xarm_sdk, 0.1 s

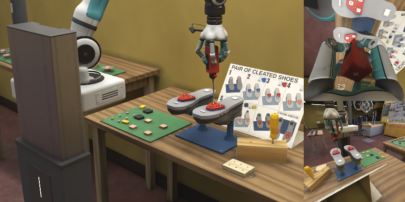R 524 -225 368, 0 0 -100, 72 -70 0, 38, tips 0 -28 144, 27 -14 145, 23 17 144, 5 24 139, -21 3 141. Base. Camera -800 -1197 809, 66 66 -35, 70 -71 -2
arm.set_servo_cartesian([524.5, -224.9, 368.4, 179.7, 0.0, 45.8])
arm.set_gripper_position(204)
arm.move_thumb(0.0, -28.2, 143.9)
arm.move_index(27.3, -14.4, 145.1)
arm.move_middle(23.0, 17.4, 144.0)
arm.move_ring(4.7, 23.5, 139.2)
arm.move_little(-21.0, 2.9, 141.5)
base.move(0.0, 0.0, 0.0)

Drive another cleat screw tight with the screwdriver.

arm.set_servo_cartesian([524.7, -224.8, 369.4, 179.7, 0.0, 45.8])
arm.set_gripper_position(126)
arm.move_thumb(0.0, 8.5, 117.3)
arm.move_index(-20.6, 6.7, 99.0)
arm.move_middle(-12.3, -17.3, 100.9)
arm.move_ring(12.6, -15.5, 104.3)
arm.move_little(21.0, 2.1, 103.3)
